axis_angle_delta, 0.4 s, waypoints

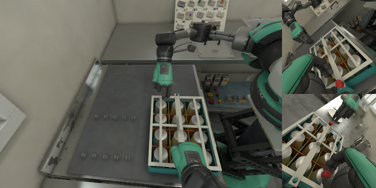R 496 -35 145, 2 0 -100, 3 100 0, 12, tips 15 33 124, 24 61 125, 6 59 126, -10 43 56, -22 42 51. L 439 260 159, 2 -4 -100, 0 100 -4, 29, tips 15 -25 124, 23 -69 125, 6 -68 125, -10 -40 66, -22 -39 59. Base. Camera 533 397 624, 11 -66 -74, -99 -9 -7

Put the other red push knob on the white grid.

right position: -5.5 -3.3 0.1; rotation: -0.01 0.05 1.00 15.9; gripper: 0.0; thumb: 0.1 1.9 -0.6; index: -0.2 -0.9 -0.3; middle: 0.0 -0.8 -0.4; ring: 0.0 0.0 0.0; little: 0.1 -0.1 0.1
left position: 0.0 0.0 0.9; gripper: 3.0; thumb: 0.0 0.0 0.0; index: 0.0 0.0 0.0; middle: 0.0 0.0 0.0; ring: 0.0 0.0 0.0; little: 0.0 0.0 0.0
base: 0.0 0.0 0.0
